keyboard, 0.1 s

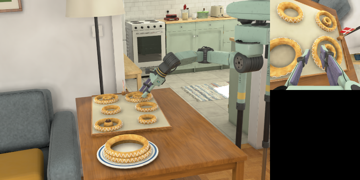R 25 542 1720, -61 76 23, -9 -35 93, 33. Base. Camera 614, -1 29 96, 100 5 0

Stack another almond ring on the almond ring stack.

> a7 f9 w3
